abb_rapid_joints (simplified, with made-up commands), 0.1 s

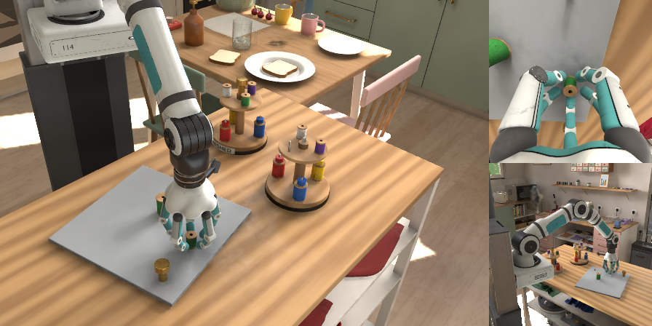R joints -4 60 74 0 46 23, 705 44 38, 0 0 -100, 94 -33 0, 36, tips 0 -26 147, 24 -8 147, 15 21 146, -15 21 147, -25 -8 146. Torso joints 724. Base. Camera 1370 -234 754, -69 41 -59, 48 88 5
MoveAbsJ [-3.8,60.1,73.8,0.0,45.7,23.0], v10, fine, tool0;
g_MoveTo 35.7;
Set_thumb [0.0,-25.6,146.6];
Set_index [24.3,-7.6,146.6];
Set_middle [15.3,20.9,146.4];
Set_ring [-15.3,21.2,146.9];
Set_little [-24.7,-8.0,146.4];
Set_torso [724.3];
Set_base [0.0,0.0,0.0];

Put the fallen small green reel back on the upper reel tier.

g_MoveTo 25.6;
Set_thumb [0.0,-20.4,146.6];
Set_index [19.3,-6.6,146.6];
Set_middle [12.3,16.9,146.3];
Set_ring [-12.2,16.0,146.9];
Set_little [-21.2,-7.0,146.3];
Set_base [-0.1,-0.2,0.0];
